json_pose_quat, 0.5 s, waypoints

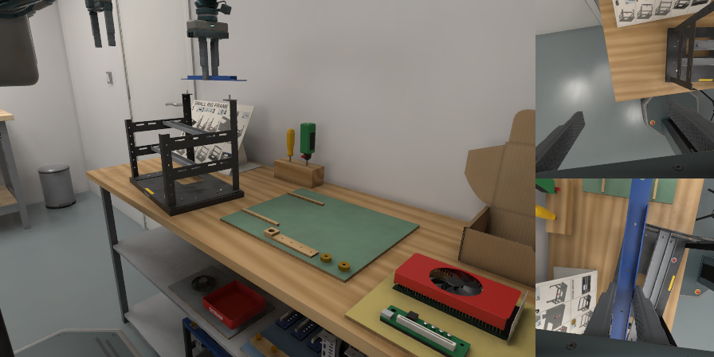R 618 -83 1188, -1 -1 -100, -100 3 1, 26. L 473 400 1306, 0 0 -100, 0 -100 0, 128. Base. Camera -76 -1057 1219, 67 68 -31, 71 -70 0
{"right": {"position": [0.618, -0.083, 1.188], "rotation": [0.006, 0.698, -0.716, -0.001], "gripper": 0.026}, "left": {"position": [0.473, 0.400, 1.306], "rotation": [0.001, -1.000, 0.000, 0.001], "gripper": 0.128}, "base": [0.000, 0.000, 0.000]}

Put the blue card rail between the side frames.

{"right": {"position": [0.631, -0.034, 1.160], "rotation": [0.002, 0.660, -0.752, -0.001], "gripper": 0.000}, "left": {"rotation": [0.000, -1.000, 0.000, 0.001]}}
